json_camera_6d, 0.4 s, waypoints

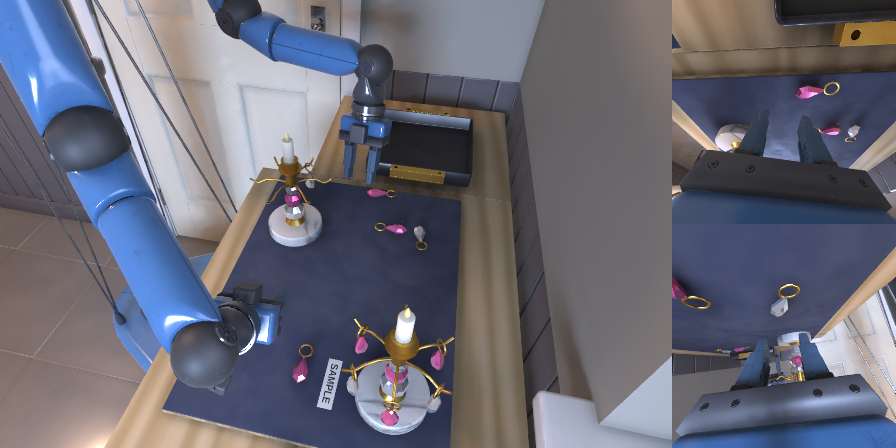R -113 121 719, 16 -11 98, -98 -14 14, 42. L 51 -106 946, -9 89 45, 90 27 -35, 42. Base. Camera 668, 0 -71 -71
{"right": {"position": [-0.113, 0.121, 0.719], "rotation": [-0.118, 0.985, 0.128, -0.981, -0.135, 0.141], "gripper": 0.042}, "left": {"position": [0.051, -0.106, 0.946], "rotation": [0.426, -0.368, 0.826, 0.900, 0.268, -0.345], "gripper": 0.042}, "base": [0.000, 0.000, 0.000]}

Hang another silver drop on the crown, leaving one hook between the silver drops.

{"right": {"position": [-0.113, 0.122, 0.718], "rotation": [-0.122, 0.984, 0.128, -0.980, -0.139, 0.141], "gripper": 0.042}, "left": {"position": [0.073, -0.105, 0.950], "rotation": [0.928, -0.201, 0.313, 0.370, 0.581, -0.725], "gripper": 0.042}, "base": [0.000, 0.000, 0.000]}
